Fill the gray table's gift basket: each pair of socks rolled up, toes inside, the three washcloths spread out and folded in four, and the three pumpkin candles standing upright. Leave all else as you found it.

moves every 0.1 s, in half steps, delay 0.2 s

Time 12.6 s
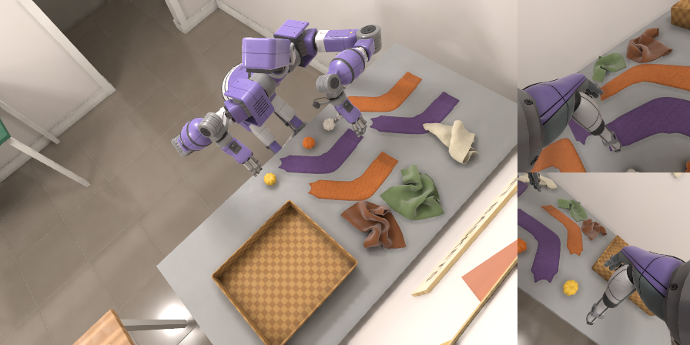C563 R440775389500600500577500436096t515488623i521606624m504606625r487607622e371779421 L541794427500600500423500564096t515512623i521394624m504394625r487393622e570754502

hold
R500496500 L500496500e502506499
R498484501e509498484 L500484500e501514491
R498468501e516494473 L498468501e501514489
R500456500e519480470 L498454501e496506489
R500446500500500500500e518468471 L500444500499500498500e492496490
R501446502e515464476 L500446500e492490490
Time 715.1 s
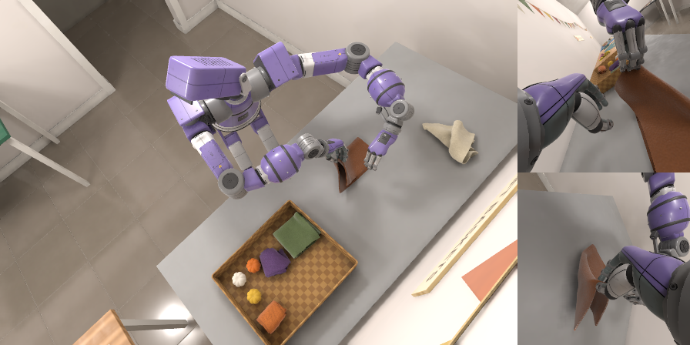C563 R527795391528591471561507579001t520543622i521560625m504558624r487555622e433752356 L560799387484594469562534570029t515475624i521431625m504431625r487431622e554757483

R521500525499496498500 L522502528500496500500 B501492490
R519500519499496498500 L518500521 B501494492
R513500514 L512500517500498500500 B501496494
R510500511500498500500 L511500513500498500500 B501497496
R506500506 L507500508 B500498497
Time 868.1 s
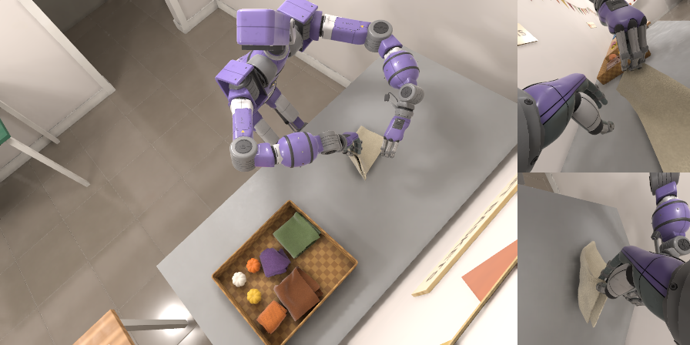C563 R542795398533591476547507588001t519543623i521559626m504557625r488552622e447735375 L576798399490594467550533580038t515479624i521427626m504427625r488426622e578753504

R521500525500496500500 L521500531500496500500 B501493490
R525498530500494500500 L523500537500494500500 B502492488
R528502533500494500500 L528502539501494502500 B502491485
R531502536500494500500 L532500544501494502500 B503490484
R532500540499494498500 L533500548500494500500e510498547 B503490483
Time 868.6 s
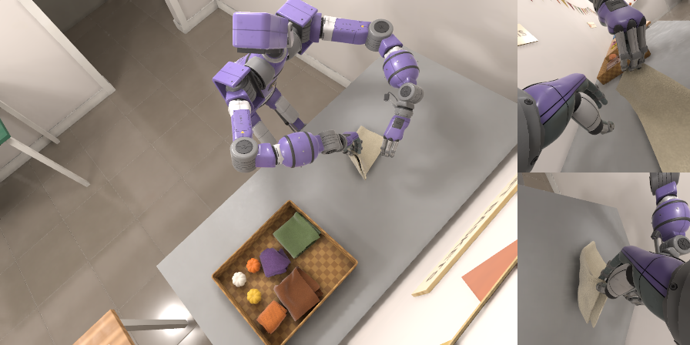C563 R542795398533591476546507588001t519543623i521559626m504557625r488552622e447733373 L576798400491594467549533580038t515479624i521427626m504427625r488426622e579753505

R536498545499492498500e547492509 L538500555500492500500e510492556 B503488481
R539498546502492499500e550490511 L538500557500492500500e508494556 B503488480
R542498549500490500500 L539498561500492500500e507496559 B503487478
R543500553500490500500 L540500562500492500500e506498561 B503486477
R544502557500490500500 L546502567500490500500e505498564 B503485476
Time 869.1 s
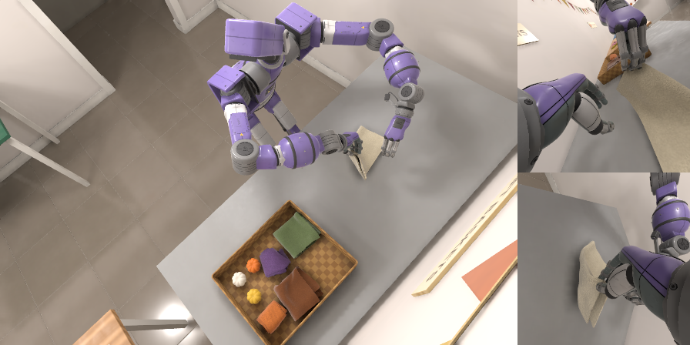C563 R543795398533591476547507588001t519543623i521559626m504557625r488552622e448732371 L577798400490594467549534580038t515479624i521427626m504427625r488426622e580753505

R544500555502492499500 L546500567500490500500e503498560 B503485477
R549498557499490498500 L547500571501490502500e500498568 B504485476
R549500557499490498500 L547500571501492502500e498498564 B504485475
R550500559500490500500 L550500572500490500500 B504484475
R547500558500490500500 L547500571500490500500 B503484475
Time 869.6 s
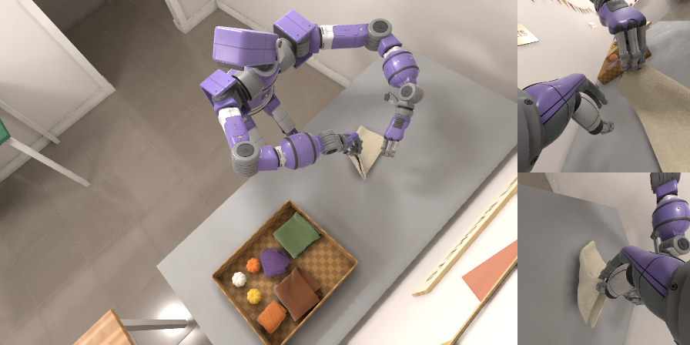C563 R543795398533591475546507588001t519543623i521559626m504557625r488552622e449731368 L577798400490594466549534580038t515479624i521427626m504427625r488426622e578752504

R548500560500490500500 L546500573502490499500 B503484475
R548500560500490500500e560502526 L545500571502490499500 B504485474
R547500558500490500500e554498528 L546502569500490500500 B504485475
R548500555499490498500e556504528 L548502566500492500500 B504485476
R546498554499490498500e554506528 L545500565500492500500 B503485477
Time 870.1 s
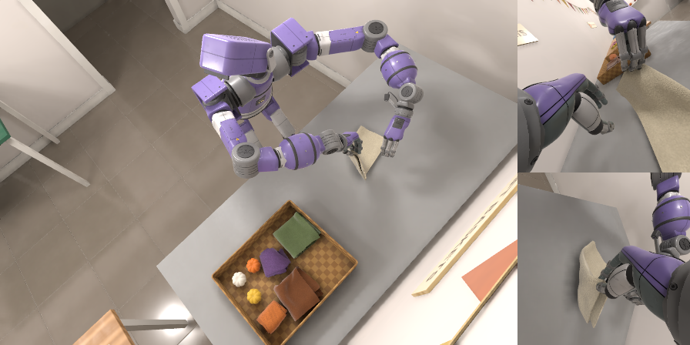C563 R543795398532591476547507588001t519543623i521559626m504557625r488552622e449732368 L577798400490594467549534580038t515479624i521427626m504427625r488426622e573752503

R541500552500490500500e549506528 L540500562500492500500 B503486478
R543498551500492500500 L542498562500490500500 B503487478
R539502546500492500500 L538502557501492502500 B503488480
R536500543499492498500 L537502553501492502500 B503488481
R532498540501494497500 L533500548500494500500 B503489483
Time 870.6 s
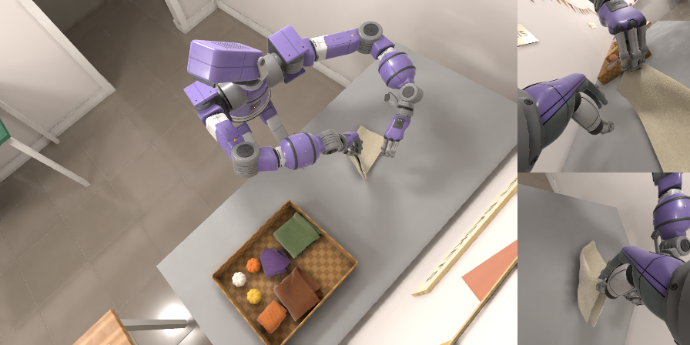C563 R543795398532591476547507588001t519543623i521559626m504557625r488552622e449733369 L577798400490594466549534580038t515479624i521427626m504427625r488426622e568750500

R529500537500494500500 L529500543502494499500 B502490484
R529502535500494500500 L528500539502494499500 B502491486
R525500532500494500500e528502520 L525500538500494500500 B502492487
R521498525e523498518 L521500531 B502493489
R518498517500498500500e518496515 L517500524500498500500 B501494491
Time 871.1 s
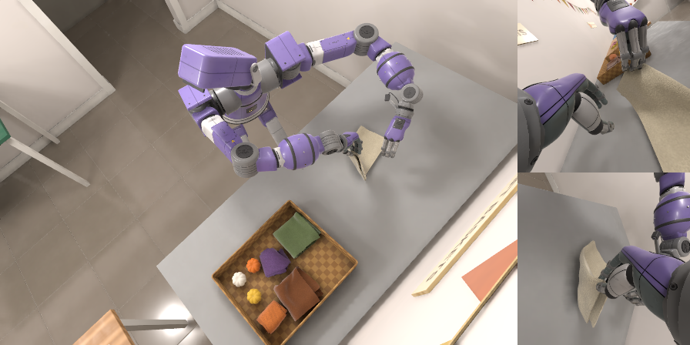C563 R543795398533591476547507588001t519543623i521559626m504557625r488552622e448736370 L577798400490594467550534580038t515479624i521427626m504427625r488426622e563748497

R514500516499496498500e514504510 L513500519500498500500 B501496493
R510500511e513502508 L509500514 B501497495
R507502508500498500500e508502506 L507500508500498500500
Re501500502 B500499499
R500498500
